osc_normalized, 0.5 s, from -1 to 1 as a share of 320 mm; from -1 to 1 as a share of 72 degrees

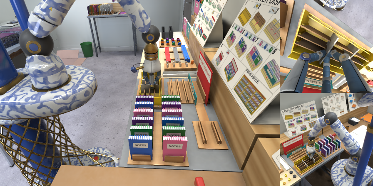R 486 116 64, 0 8 -100, 2 100 8, 0, tips 0 -10 146, 5 3 146, -5 3 146. Base. Camera 498 -624 507, -9 83 -55, 100 6 -6

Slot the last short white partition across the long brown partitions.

[-0.001, 0.000, -0.004, 0.000, 0.000, 0.000, 0.68, 0.000, -0.017, 0.013, 0.018, 0.010, 0.023, -0.019, 0.012, 0.024, 0.000, 0.000, 0.000]
